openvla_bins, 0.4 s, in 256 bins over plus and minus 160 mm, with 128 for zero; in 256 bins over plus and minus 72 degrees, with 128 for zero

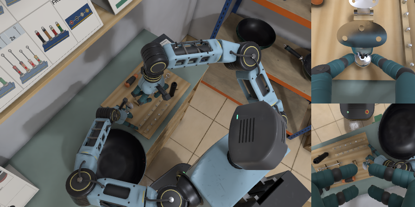R -22 -27 826, -8 46 88, -80 50 -34, 13, tips 19 -15 109, 19 15 109, -19 15 109, -19 -15 109. L -157 58 1135, 21 4 98, 82 54 -19, 22, tips 19 19 132, 19 -20 133, -19 -91 116, -19 92 116. Base. Camera 1090, 9 -46 -88

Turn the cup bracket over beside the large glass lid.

128 128 128 128 128 128 29 128 128 128 128 128 128 128 128 128 128 128 128 129 126 123 128 128 128 49 128 131 127 128 119 129 128 128 128 128 128 127 128 128 128
